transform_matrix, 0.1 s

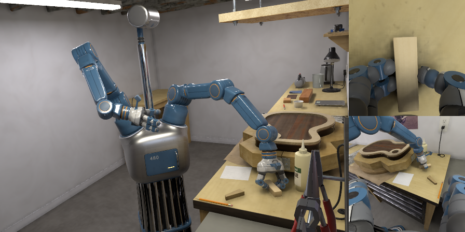R 410 -48 327, 22 93 -29, 94 -28 -19, 115, tips 0 -72 116, 15 70 117, -15 70 117. L 645 360 19, 30 -11 -95, -13 -99 7, 27, tips 0 25 108, 15 -24 110, -15 -25 109. Camera 1591 -262 634, -94 24 -25, 27 96 -10
right matrix: 0.255 0.942 0.217 0.410 0.230 -0.277 0.933 -0.048 0.939 -0.187 -0.287 0.327; gripper: 0.115; thumb: 0.000 -0.072 0.116; index: 0.015 0.070 0.117; middle: -0.015 0.070 0.117
left matrix: 0.946 -0.126 0.298 0.645 -0.098 -0.990 -0.106 0.360 0.308 0.071 -0.949 0.019; gripper: 0.027; thumb: 0.000 0.025 0.108; index: 0.015 -0.024 0.110; middle: -0.015 -0.025 0.109

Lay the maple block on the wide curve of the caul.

right matrix: 0.254 0.942 0.217 0.409 0.230 -0.277 0.933 -0.048 0.939 -0.187 -0.287 0.327
left gripper: 0.011; thumb: 0.000 0.019 0.104; index: 0.015 -0.020 0.107; middle: -0.015 -0.021 0.108
